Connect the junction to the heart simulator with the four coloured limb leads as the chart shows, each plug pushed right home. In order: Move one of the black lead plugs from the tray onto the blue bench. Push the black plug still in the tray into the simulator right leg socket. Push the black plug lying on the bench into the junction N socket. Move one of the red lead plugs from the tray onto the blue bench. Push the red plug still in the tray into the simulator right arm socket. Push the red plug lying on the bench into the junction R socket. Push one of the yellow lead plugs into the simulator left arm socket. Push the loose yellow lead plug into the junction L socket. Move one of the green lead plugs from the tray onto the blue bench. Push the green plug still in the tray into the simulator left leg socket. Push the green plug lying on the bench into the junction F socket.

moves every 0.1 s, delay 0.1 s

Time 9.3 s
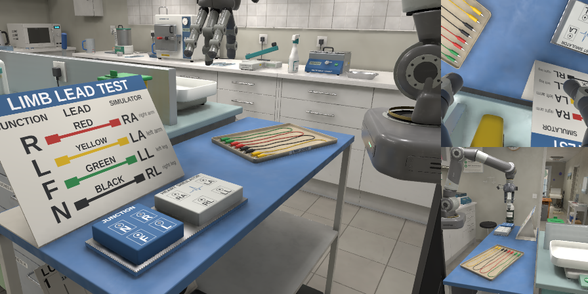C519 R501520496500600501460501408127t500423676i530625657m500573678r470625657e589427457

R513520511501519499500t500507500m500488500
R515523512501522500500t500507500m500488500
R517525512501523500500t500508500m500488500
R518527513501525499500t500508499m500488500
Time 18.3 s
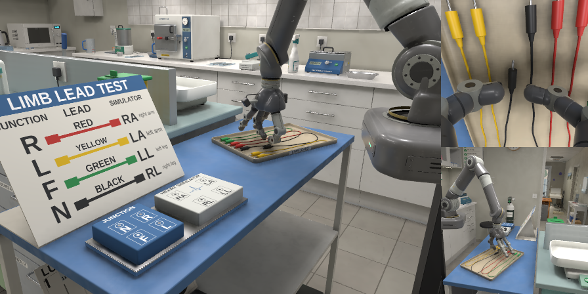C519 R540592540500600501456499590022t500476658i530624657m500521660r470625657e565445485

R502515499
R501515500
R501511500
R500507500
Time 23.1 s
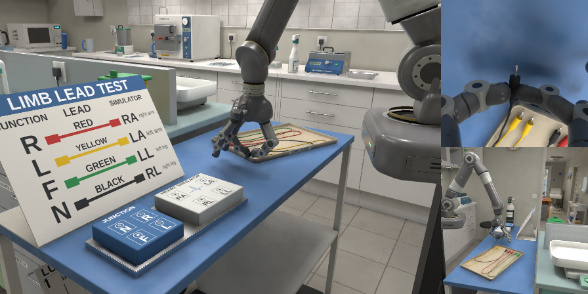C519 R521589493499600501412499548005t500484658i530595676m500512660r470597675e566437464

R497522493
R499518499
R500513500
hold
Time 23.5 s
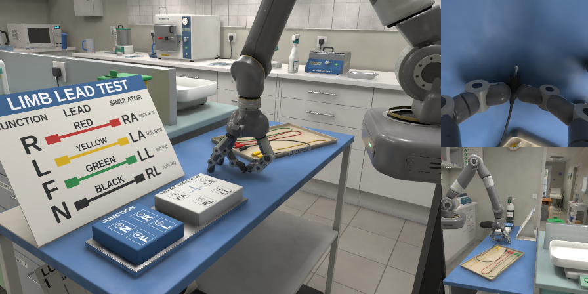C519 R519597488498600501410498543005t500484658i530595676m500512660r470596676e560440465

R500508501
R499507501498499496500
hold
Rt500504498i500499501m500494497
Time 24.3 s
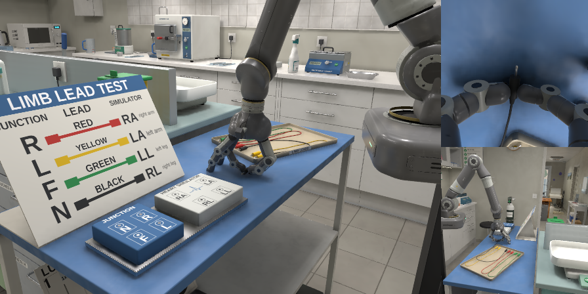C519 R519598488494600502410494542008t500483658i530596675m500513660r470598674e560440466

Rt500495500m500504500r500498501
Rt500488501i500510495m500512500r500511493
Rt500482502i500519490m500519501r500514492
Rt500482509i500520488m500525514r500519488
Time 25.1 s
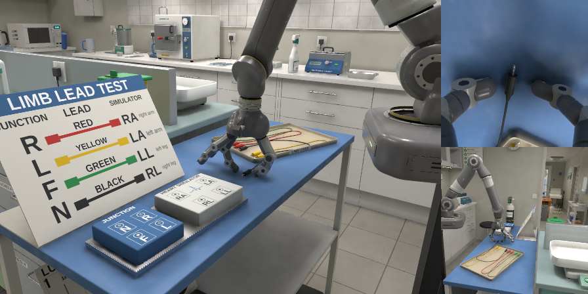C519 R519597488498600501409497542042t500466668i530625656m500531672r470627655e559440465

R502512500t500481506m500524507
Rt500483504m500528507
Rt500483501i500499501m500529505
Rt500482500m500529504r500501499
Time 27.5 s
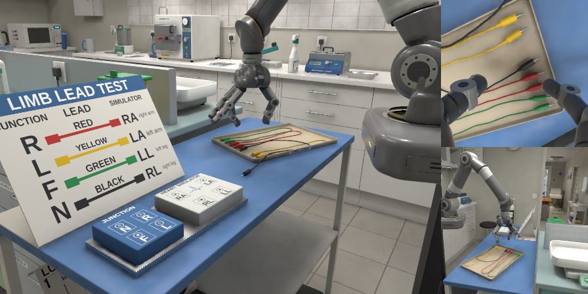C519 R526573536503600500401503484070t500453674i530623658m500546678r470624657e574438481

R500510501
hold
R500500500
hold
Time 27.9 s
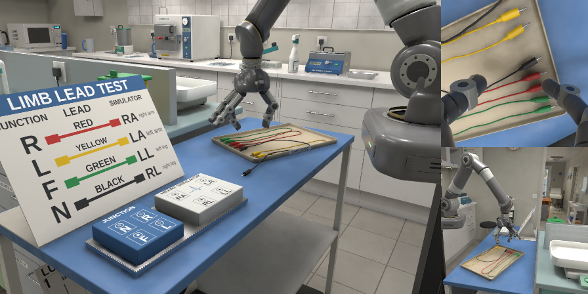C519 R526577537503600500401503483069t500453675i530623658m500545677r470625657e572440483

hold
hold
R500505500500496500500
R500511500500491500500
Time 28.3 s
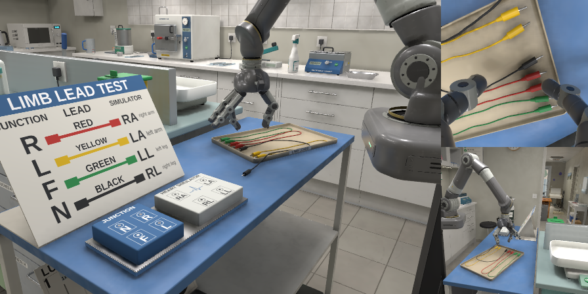C519 R526577537503600501402503483069t500453675i530623658m500545677r470625657e572440483

R499519500500484500500
R499524500500480500500
R499522500500483500500
R499518500500488500500
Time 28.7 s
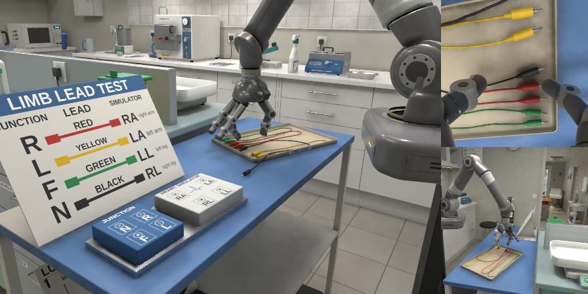C519 R525584537503600501408503462069t500453675i530623658m500545677r470625657e570443488

R500515500500493500500
R501513500
R506508504
R512503507
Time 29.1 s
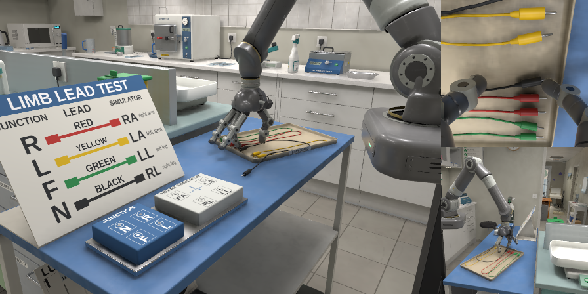C519 R525592537504600501413504451070t500453675i530623658m500545677r470625657e568446492

R517500509
R519500510
R519500511
R519500510
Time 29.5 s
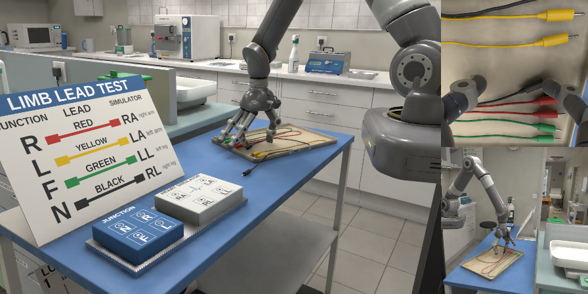C519 R532592541503600501413503451070t500453675i530623658m500546677r470625657e571446494

R518501510
R514500508
R507496505
R501492501m500498500
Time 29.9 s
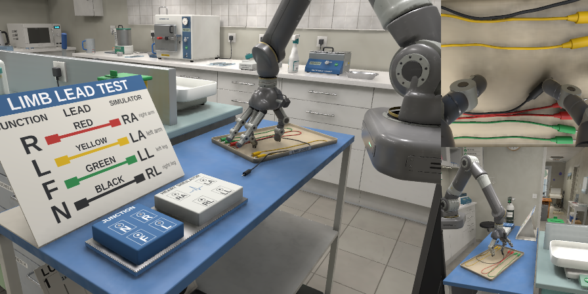C519 R540592545503600501413503451070t500453675i530623658m500546677r470625657e575445496

R499490499m500499500
R499491499
R499495500
hold
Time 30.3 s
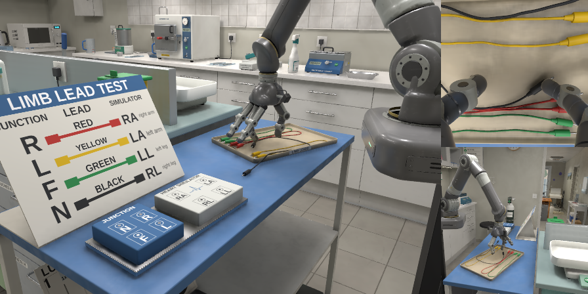C519 R539588545503600501413503451069t500453675i530623658m500545677r470625657e576444494

hold
hold
hold
hold
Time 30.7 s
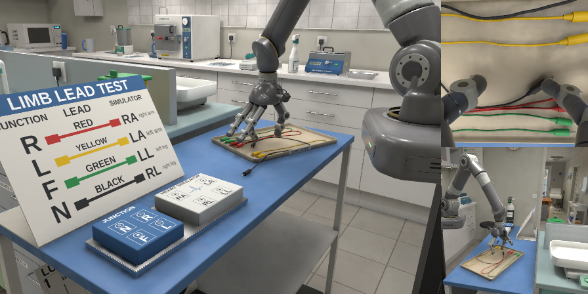C519 R539588545503600501413504451069t500453675i530623658m500545677r470625657e576444493

R499500500500503500500t500503495m500496494
R499500499500506500500t500508489m500489483
R499501499501511501500t500511484m500489484
R498502499501517501500t500511487m500490490
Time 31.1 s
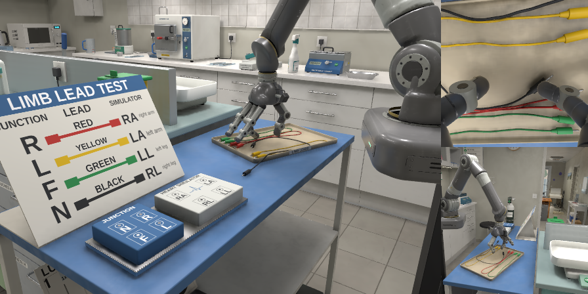C519 R539588545503600501410503457054t500458668i530623658m500536666r470625657e576444493

R497502499500522501500m500490497
R496502498500526501500t500504497m500489500
R497502498500530501500t500502500m500495500
R497503498500532501500t500504502m500496500
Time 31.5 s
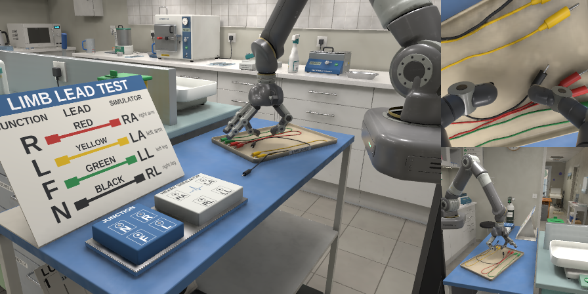C519 R538589544502600501400502493033t500468656i530623658m500524660r470625657e573444492

R496503498500532501500t500506502
R495503498500532501500t500503500i500501499m500498499
R496502498501532501500t500503499i500499501m500496498r500496504
R496502498501532501500t500499500i500502498m500499500r500500501
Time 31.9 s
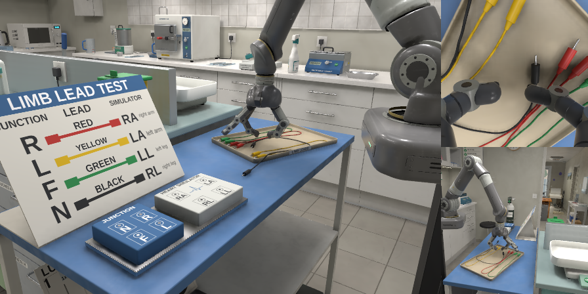C519 R536590543501600500407501536026t500472658i530623659m500522660r470625657e569445490

R496502497500531501500t500501500i500501499m500497500r500499501
R497502498500528501500t500503500i500502498m500501501r500501499
R497502499500523501500t500502500m500499500
R497502498500518500500t500503500i500504497m500502500r500503497
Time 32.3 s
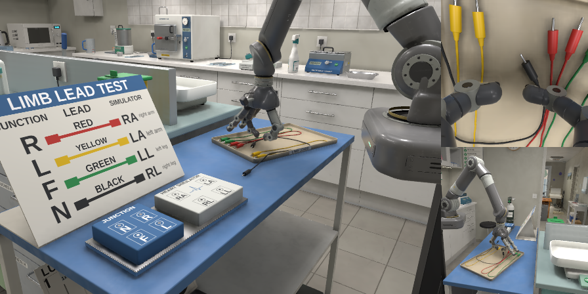C519 R534591542500600501437499578023t500474658i530622660m500520660r470622659e564446487

R498501499500513500500
R499501499500509500500i500502498
Rr500504497
R500500500
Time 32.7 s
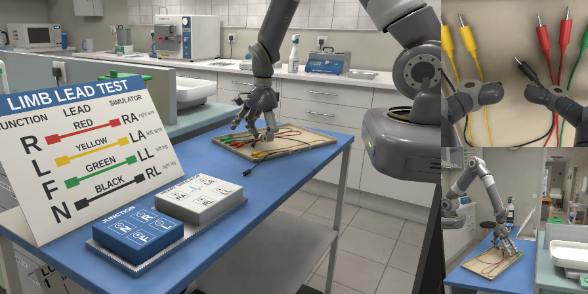C519 R533592542500600501452499588022t500476658i530625657m500521660r470622659e562446485

Rr500502498
hold
R500499500t500496500m500505500
R500495500t500487501m500513501
R501491500t500485507m500521513
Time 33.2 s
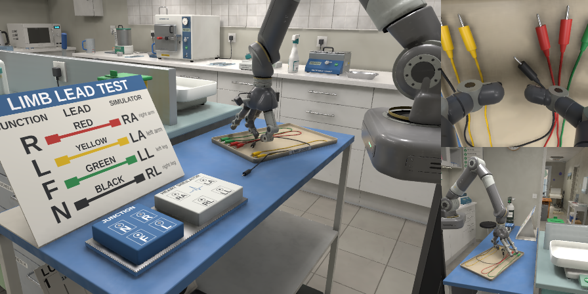C519 R533591542500600501453499588024t500475658i530625657m500522660r470625657e562446485

R501489501500499500500t500481515m500516515
R501489501500497500500t500485515
R501490502500493499500m500505506
R501492502500488499500m500503503
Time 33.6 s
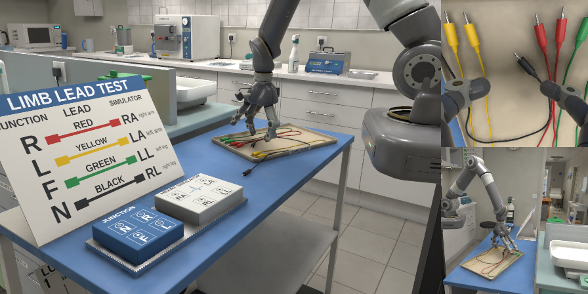C519 R534588542500600501451499587061t500458668i530625657m500542673r470625657e564444483

R501494503499482498500
R502496502498477498500t500501499
R502497503498473498500
R502497503499470497500
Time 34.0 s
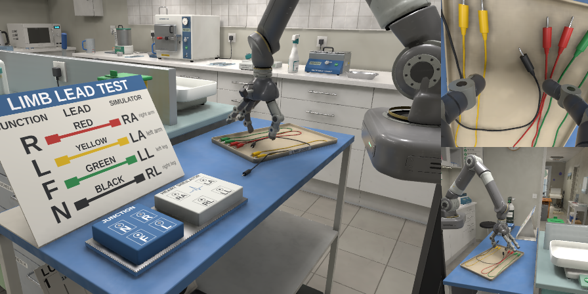C519 R534584543502600500430502571072t500451675i530625657m500546677r470625657e566443484

R502498503499469497500
R501500502498470497500
R502500503498472497500
R502500503499474497500
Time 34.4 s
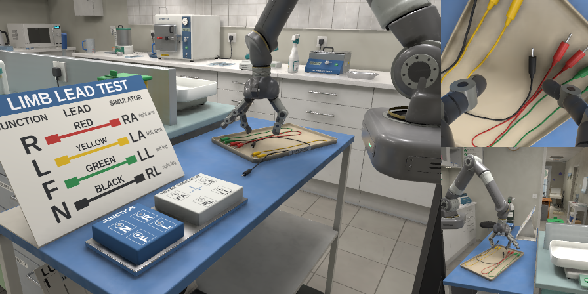C519 R535584544506600499405506531071t500452675i530625657m500546677r470625657e568444487

R501499502499478498500
R501499501499483499500
R501500501500489499500
R500500500500492499500
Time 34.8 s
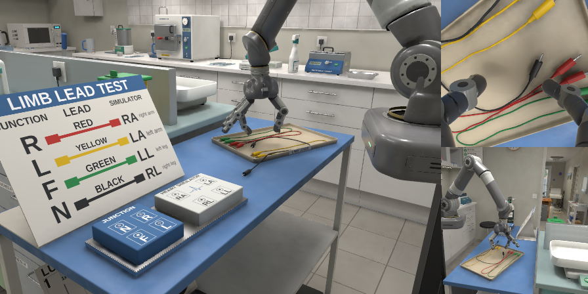C519 R536583546510600500401510497071t500452675i530625657m500546677r470625657e569444489

hold
hold
R501507500
R501513500
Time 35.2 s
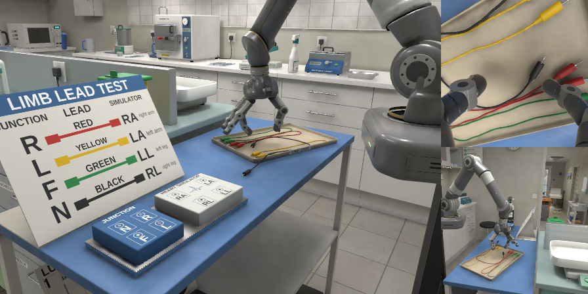C519 R536583546510599501401510489071t500452675i530625657m500546677r470625657e569444489

R501515500
R500514500
R500513499
R501511500
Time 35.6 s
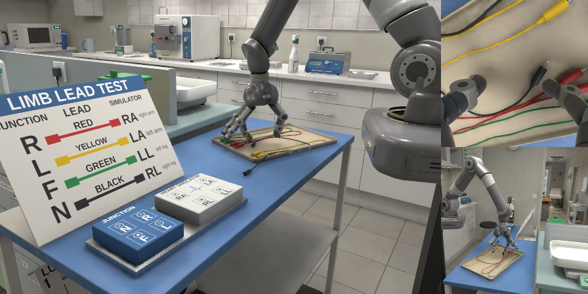C519 R536589546511599501401511490071t500452675i530625657m500546677r470625657e567447491

R507506501
R514502501
R518500502
R521500502m500499500
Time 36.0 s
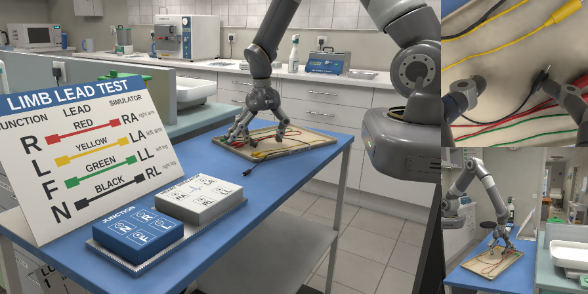C519 R539592546510599501401510490071t500452675i530625657m500546677r470625657e567448493

R521500502
R522500502
R521500502
R521500502
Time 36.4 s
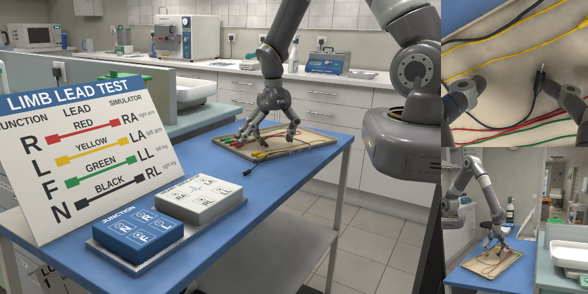C519 R549592547510599501401510490070t500452675i530625657m500546677r470625657e572446493

R519499502
R515499502
R508496501
R501492500
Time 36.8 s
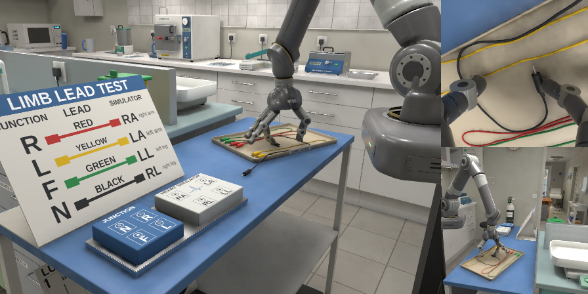C519 R556592548510599501401510490070t500452675i530625657m500546677r470625657e576444494

R498490500
R498491500
R499495500
hold
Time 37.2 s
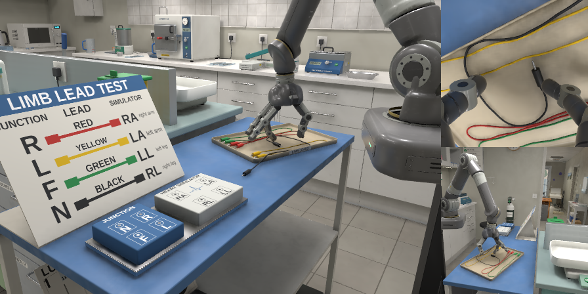C519 R557588548510599501401510490070t500452675i530625657m500546677r470625657e577442492

hold
R499500500500499500500t500504495m500496494
R498500500500497501500t500508489m500488483
R498501500499496501500t500511484m500489485
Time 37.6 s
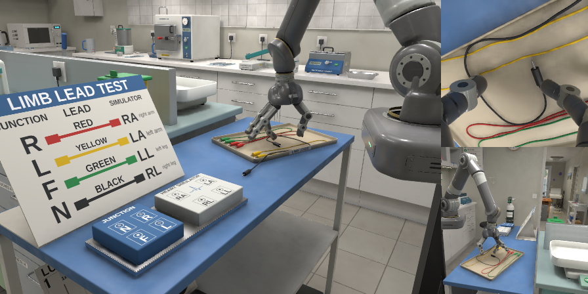C519 R557588548510599501401510489067t500453674i530625657m500544675r470625657e577442492

R498501500499496501500t500510487m500490490
R497502500500495501500t500507492m500491497
R496502499500493502500t500504497m500494499
R495502499499492502500t500503500m500495500
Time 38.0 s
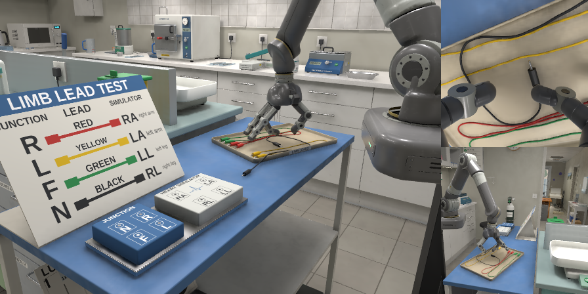C519 R555589548508600501402508481037t500468657i530625657m500528660r470625657e578442493

R495502500499492502500t500504502m500495500
R494503500499491503500t500506501
R494503499499490503500t500503500m500499499
R495502500499490503500t500504499i500496503m500497498r500496504
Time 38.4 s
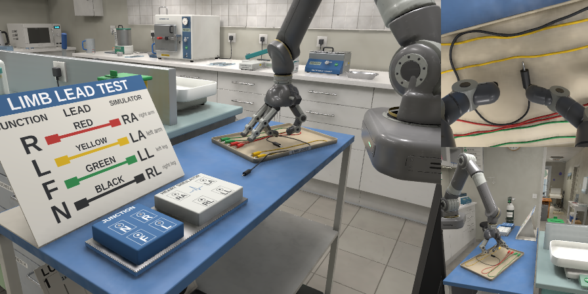C519 R553590547505600500405504468028t500472657i530625657m500523660r470625657e580443494

R495502500500491502500t500503500i500500499m500499500r500499500
R495502500500492502500t500499501i500501499m500501501r500500499
R496502499499493502500t500501500i500501500m500498500r500500499
R497501500499494502500t500502500i500501499m500500501r500502499
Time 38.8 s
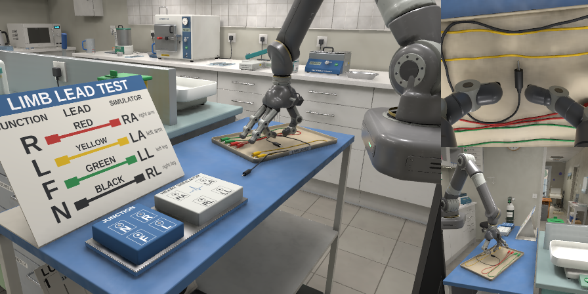C519 R550591547501600500411501455025t500474658i530624657m500522660r470623658e581443496

R497501500500495502500t500502499i500499501m500498499r500501500
R498501500500497501500t500502500i500501499m500500501r500501500
R499501499500498501500i500500501m500497499r500498501
R499500500t500503499i500493506m500495498r500496504
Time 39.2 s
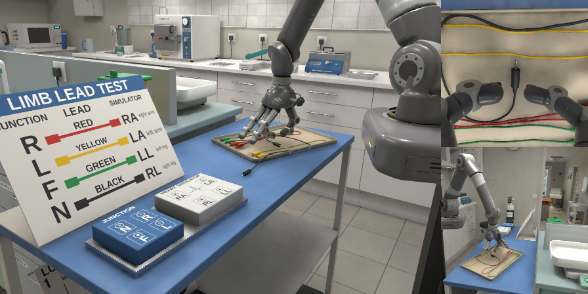C519 R549591547499600500414499449022t500475657i530625657m500521660r470625657e583444498

R500500500500499500500t500501500i500499500m500501500r500502498
Ri500502498
Rr500503497
R500501500
